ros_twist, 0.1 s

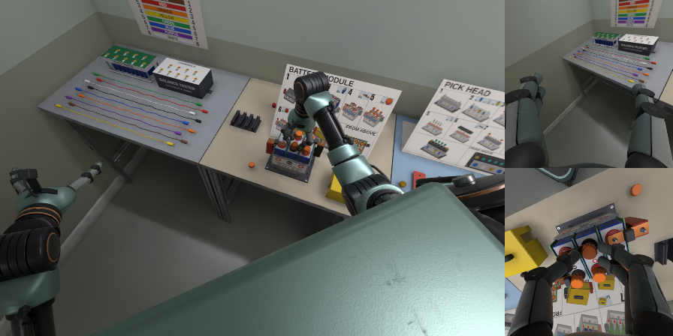R 505 -357 167, 0 0 -100, 88 48 0, 25, tips 0 -22 145, 12 21 146, -12 20 146. L 530 282 348, 93 4 -37, -5 -97 -25, 126, tips 0 75 145, 12 -74 147, -12 -74 147. Base. Camera 116 -26 801, 47 -20 -86, -39 -92 0

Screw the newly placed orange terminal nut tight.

right_twist: {linear: {x: 0.006, y: 0.001, z: 0.000}, angular: {x: 0.01, y: 0.01, z: 2.15}}
right_gripper: {position: 0.025}
right_thumb: {thumb_x: 0.000, thumb_y: 0.000, thumb_z: 0.000}
right_index: {index_x: 0.000, index_y: 0.000, index_z: 0.000}
right_middle: {middle_x: 0.000, middle_y: 0.000, middle_z: 0.000}
left_twist: {linear: {x: 0.000, y: 0.000, z: 0.000}, angular: {x: 0.00, y: 0.00, z: 0.00}}
left_gripper: {position: 0.126}
left_thumb: {thumb_x: 0.000, thumb_y: 0.000, thumb_z: 0.000}
left_index: {index_x: 0.000, index_y: 0.000, index_z: 0.000}
left_middle: {middle_x: 0.000, middle_y: 0.000, middle_z: 0.000}
cmd_vel: {linear: {x: 0.000, y: 0.000}, angular: {z: 0.00}}
